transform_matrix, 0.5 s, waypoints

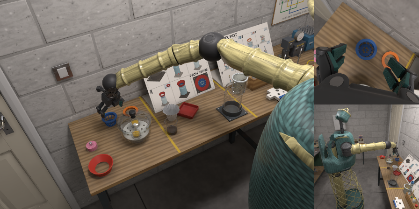R 1008 79 131, 39 2 -92, 4 -100 0, 106. Base. Camera -19 521 1043, 61 -45 -65, -66 -75 -10
matrix: 0.921 0.043 0.388 1.008 0.039 -0.999 0.019 0.079 0.389 -0.002 -0.921 0.131; gripper: 0.106
base: 0.000 0.000 0.000

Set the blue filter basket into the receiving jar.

matrix: 0.919 0.044 0.393 1.049 0.040 -0.999 0.018 0.082 0.393 -0.001 -0.920 0.039
